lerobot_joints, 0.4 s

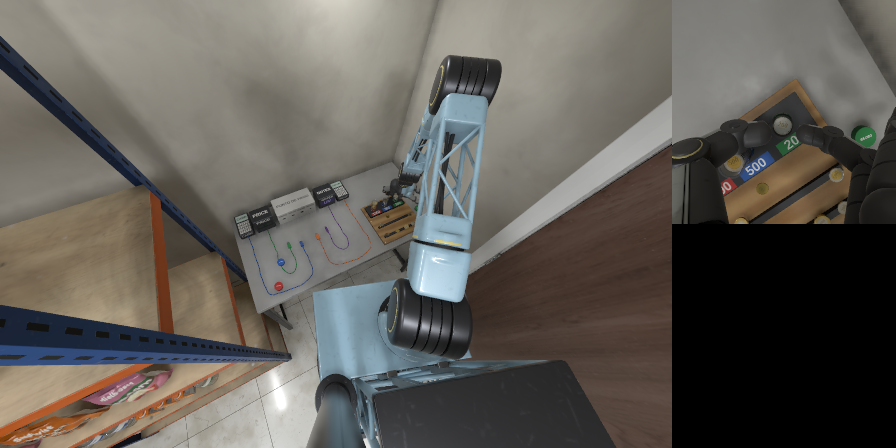R joints 20 58 0 106 0 -3 89, 726 -245 868, 32 -11 -94, -34 -94 0, 25, tips 0 -25 158, 30 121 160, 0 23 160, -30 124 158. Torso joints 691. Base. Camera 8 193 1827, 52 -7 -85, -14 -99 0
{"j1.pos": 20.5, "j2.pos": 57.9, "j3.pos": 0.2, "j4.pos": 105.8, "j5.pos": 0.1, "j6.pos": -3.3, "j7.pos": 89.2, "grip.pos": 17, "thumb_x.pos": 0.0, "thumb_y.pos": -25.4, "thumb_z.pos": 157.5, "index_x.pos": 30.3, "index_y.pos": 121.1, "index_z.pos": 160.3, "middle_x.pos": 0.0, "middle_y.pos": 23.3, "middle_z.pos": 160.0, "ring_x.pos": -30.3, "ring_y.pos": 123.7, "ring_z.pos": 157.7, "t1.pos": 691.1, "forward.pos": 0.0, "left.pos": 0.0, "turn_left.pos": 0.0}

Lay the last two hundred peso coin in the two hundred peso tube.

{"j1.pos": 24.2, "j2.pos": 55.5, "j3.pos": 1.5, "j4.pos": 109.0, "j5.pos": -1.1, "j6.pos": -0.5, "j7.pos": 87.3, "grip.pos": 17, "thumb_x.pos": 0.0, "thumb_y.pos": -26.4, "thumb_z.pos": 157.7, "index_x.pos": 30.3, "index_y.pos": 125.1, "index_z.pos": 156.3, "middle_x.pos": 0.0, "middle_y.pos": 22.8, "middle_z.pos": 159.9, "ring_x.pos": -30.3, "ring_y.pos": 124.4, "ring_z.pos": 157.1, "t1.pos": 691.0, "forward.pos": 0.1, "left.pos": 0.0, "turn_left.pos": 0.0}
